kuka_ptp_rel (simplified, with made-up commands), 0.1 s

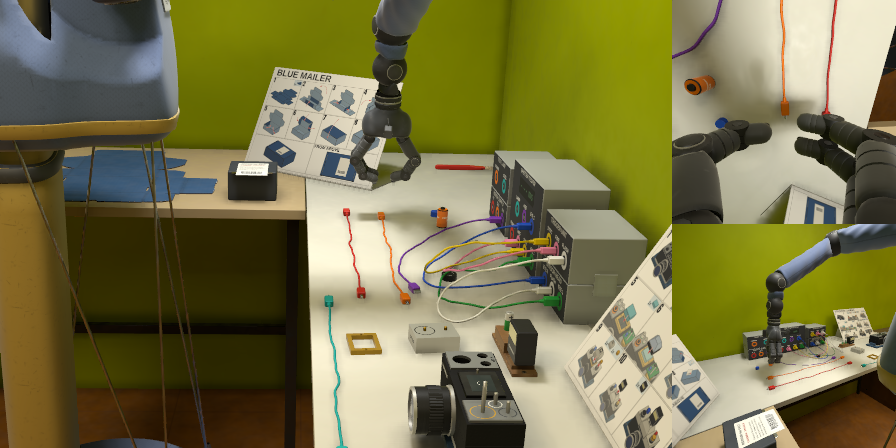R joints 101 15 -121 110 -54 -2 20, 648 61 98, 3 11 -99, -96 29 1, 26, tips 0 -25 159, 15 24 160, -15 23 160. Torso joints 799. Base. Camera 90 -1874 640, 21 93 -31, 98 -22 3

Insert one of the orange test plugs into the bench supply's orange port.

PTP_REL {A1 -0.21, A2 -0.20, A3 -0.42, A4 -0.15, A5 0.47, A6 -0.22, A7 -2.70}
